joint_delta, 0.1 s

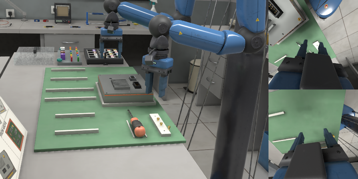R joints 4 -2 109 0 -107 86, 419 -242 969, 0 0 -100, -100 0 0, 71. L joints -3 -17 120 0 -103 -132, 326 201 951, 0 0 -100, -71 71 0, 41. Torso joints 832. Base. Camera 637 1238 1342, -21 -92 -34, -98 20 5

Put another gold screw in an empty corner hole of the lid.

L584510492495498615500 B500500500
